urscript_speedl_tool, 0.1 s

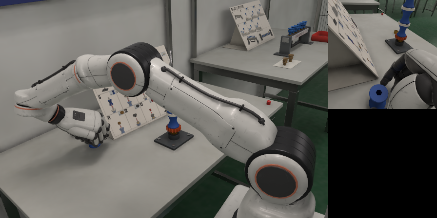R -291 576 953, -4 89 46, 100 0 9, 34, tips 22 28 176, 22 106 178, 9 62 105, -14 57 94, -30 55 84. Base. Camera 617, -2 44 90, 100 5 0

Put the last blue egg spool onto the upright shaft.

speedl(in_tool([0.000, 0.002, 0.011, 0.00, 0.00, 0.00]), a=5)
rq_move(221)
set_thumb([0.000, 0.032, 0.000])
set_index([0.000, -0.026, 0.000])
set_middle([0.000, 0.000, 0.000])
set_ring([0.000, 0.000, 0.000])
set_little([0.000, 0.000, 0.000])
set_base([0.000, 0.000, 0.00])
